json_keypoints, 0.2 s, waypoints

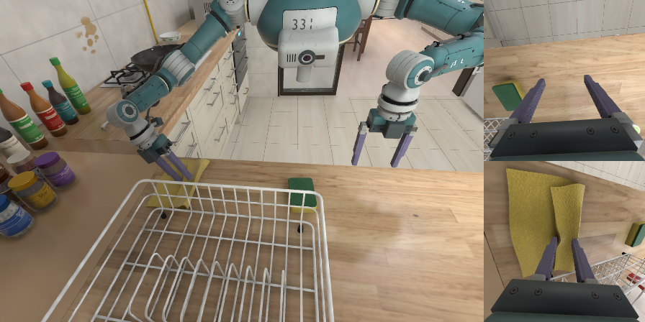R 353 -328 35, 1 44 -90, 1 90 44, 29. L 303 180 87, 0 0 -100, 0 100 0, 80. Camera 792 -32 507, -73 -19 -66, -17 98 -9
{"right": {"points": [352.8, -380.1, 143.2, 353.3, -350.0, 24.4, 353.6, -305.5, 46.0]}, "left": {"points": [302.9, 180.3, 206.7, 302.9, 230.3, 86.6, 302.9, 130.3, 86.7]}}

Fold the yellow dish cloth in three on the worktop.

{"right": {"points": [352.7, -386.4, 145.9, 353.2, -358.5, 26.4, 353.5, -312.0, 48.3]}, "left": {"points": [303.3, 180.2, 206.2, 303.2, 230.1, 86.2, 303.2, 130.1, 86.2]}}
